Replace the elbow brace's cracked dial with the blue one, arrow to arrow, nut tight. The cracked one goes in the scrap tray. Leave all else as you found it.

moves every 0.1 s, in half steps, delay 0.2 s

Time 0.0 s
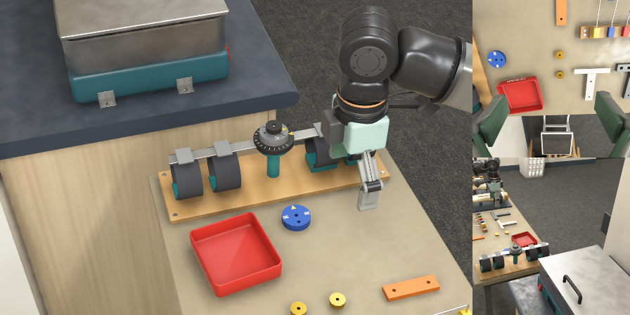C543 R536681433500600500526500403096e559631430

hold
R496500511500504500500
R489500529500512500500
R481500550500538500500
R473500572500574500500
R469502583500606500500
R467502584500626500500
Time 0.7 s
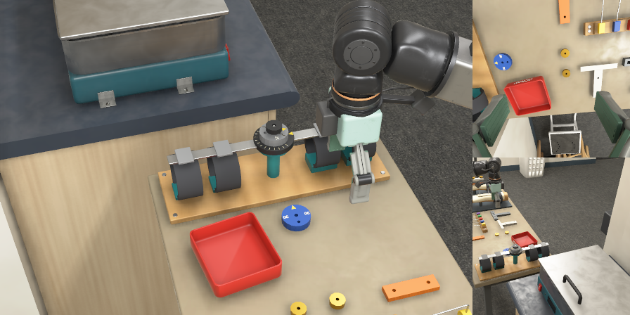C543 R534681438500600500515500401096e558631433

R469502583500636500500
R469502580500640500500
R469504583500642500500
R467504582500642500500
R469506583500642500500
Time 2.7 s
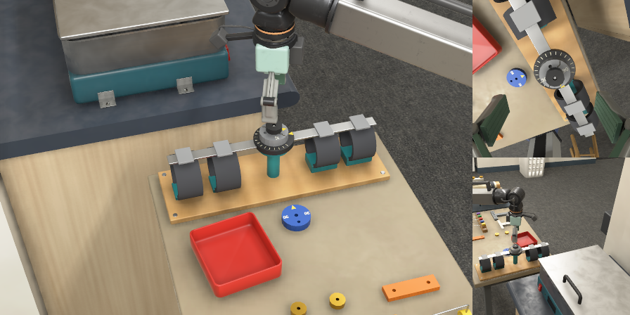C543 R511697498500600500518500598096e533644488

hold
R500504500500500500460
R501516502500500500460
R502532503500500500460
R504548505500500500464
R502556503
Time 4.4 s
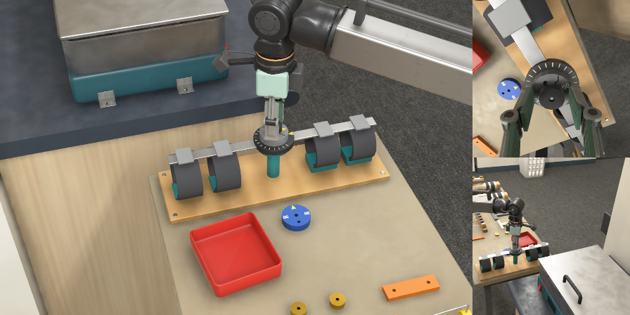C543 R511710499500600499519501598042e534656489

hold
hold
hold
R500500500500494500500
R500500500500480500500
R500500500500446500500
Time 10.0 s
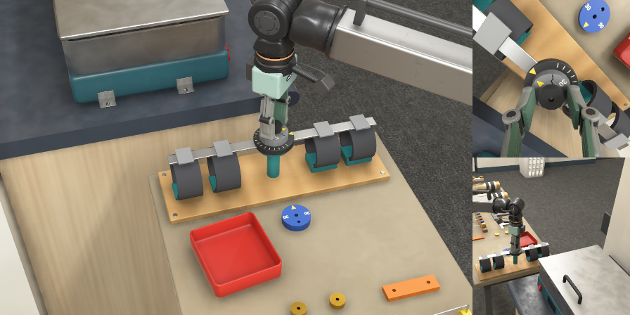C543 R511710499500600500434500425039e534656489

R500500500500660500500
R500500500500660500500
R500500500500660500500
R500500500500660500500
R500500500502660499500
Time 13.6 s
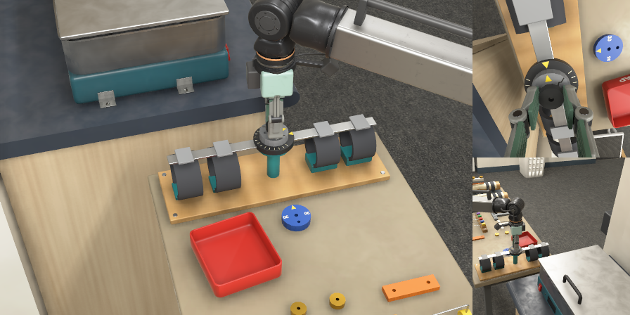C543 R511709499500600500521500402029e534656489

R500500500497340500500
R500500500497340500500
R500500500499340498500
R500500500500340500500
R500500500500342500500
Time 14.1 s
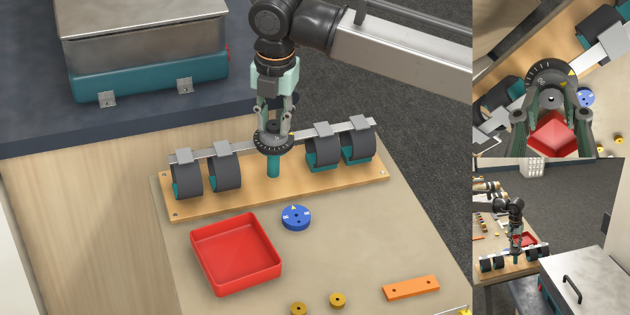C543 R511709499500600500597500476029e534656489

R500500500500350500500
R500500500500368500500
R500500500500408500500
hold
hold
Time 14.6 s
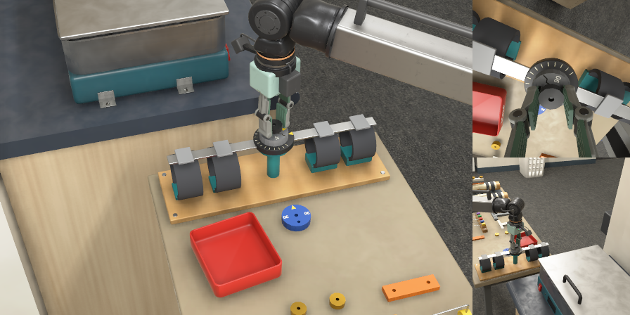C543 R511709499500600500571500571029e534656489

hold
hold
hold
R500500500500514500510
R500500500500534500500
R500500500500576500500
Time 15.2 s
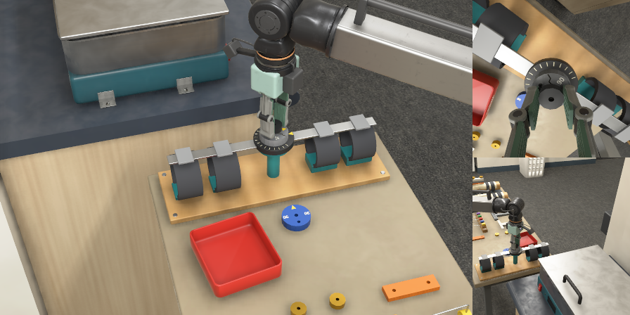C543 R511709499500600500561500579029e534656489

R500500500500614500500
R500500500500642500500
R500500500500654500500
R500500500500658500500
R500500500500658500500
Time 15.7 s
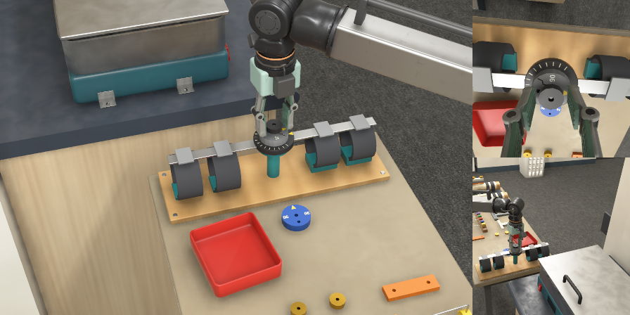C543 R511709499500600500596500527039e534656489

R500500500500660500500
R500500500500660500500
R500500500499660498500
R500500500499660498500
R500500500500660500500
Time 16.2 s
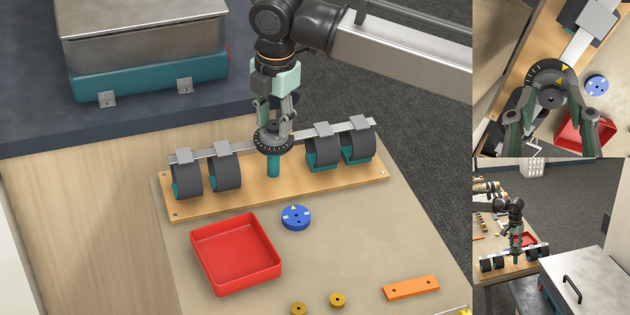C543 R511709499500600500567500426039e534656489

R500500500500660500500
R500500500500660500500
R500500500500660500500
R500500500500660500500
R500500500500660500500
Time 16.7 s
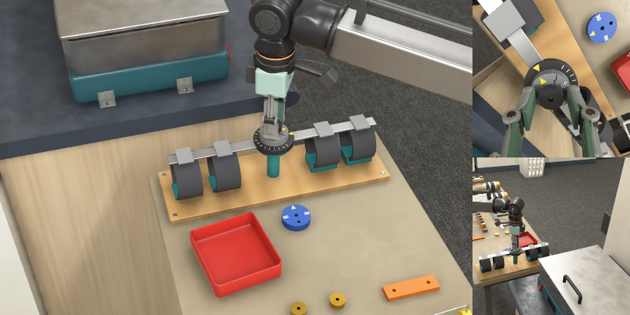C543 R511709499500600500463500407039e534656489

R500500500500660500500
R500500500500660500500
R500500500500660500500
R500500500500660500500
R500500500500660500500
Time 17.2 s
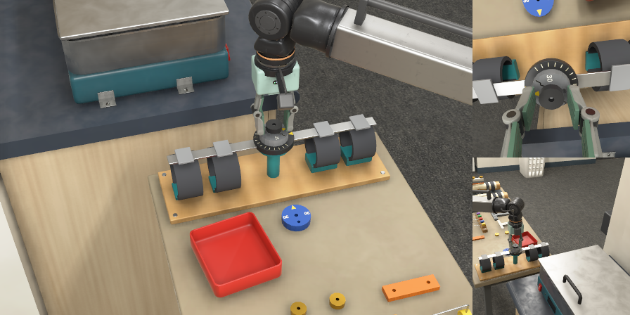C543 R511709499500600500400500493039e534656489

R500500500500660500500
R500500500500660500500
R500500500500658500500
R500500500500648500500
R500500500500632500500
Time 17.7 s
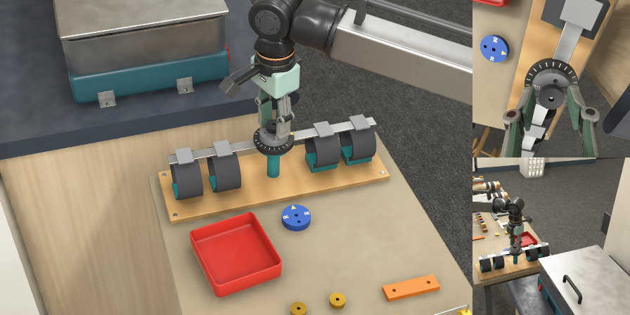C543 R511709499500600500450500586039e534656489

R500500500500592500500
hold
hold
hold
hold
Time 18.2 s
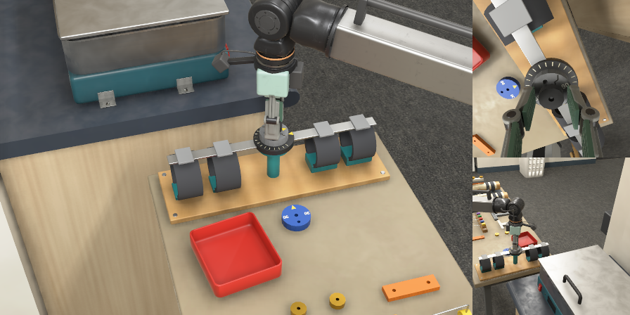C543 R511709499500600500518500598039e534656489

hold
R500500500500486500481
R500500500500466500500
R500500500500424500500
R500500500500386500500
R500500500500358500500
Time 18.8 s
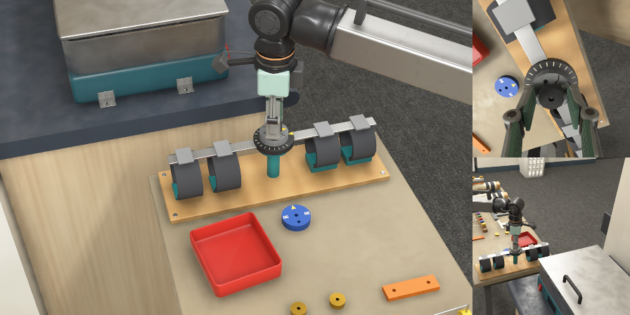C543 R511709499500600500503500600029e534656489

R500500500500346500500
R500500500500342500500
R500500500500340500500
R500500500500340500500
R500500500499340498500
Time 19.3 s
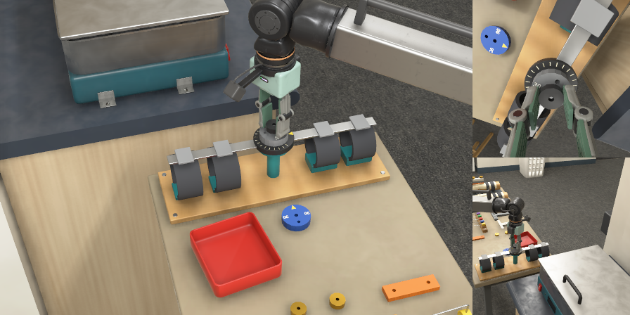C543 R511709499500600500422500562028e534655489

R500500500499340498500
R500500500499340498500
R502500499499340498500
R502500499500340500500
R502500499500340500500
